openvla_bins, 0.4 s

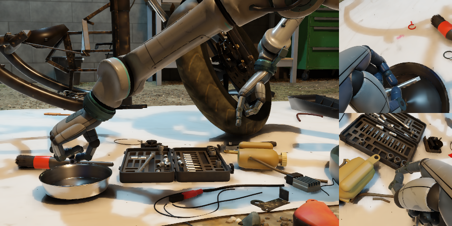R 252 15 1046, 27 96 -9, -96 27 1, 0, tips 32 78 94, 29 110 116, 5 29 74, -8 26 69, -19 28 64. L -200 105 783, -1 92 40, 100 -1 6, 0, tips 17 -38 104, 20 -54 102, 7 -34 79, -8 -29 71, -17 -31 63. Camera 294, 0 -99 -16

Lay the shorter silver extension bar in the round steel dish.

128 128 128 128 128 128 0 128 128 128 128 128 128 128 128 128 128 128 128 128 128 128 129 156 134 128 128 128 0 128 128 128 128 128 128 128 128 128 128 128 128 128 128 128
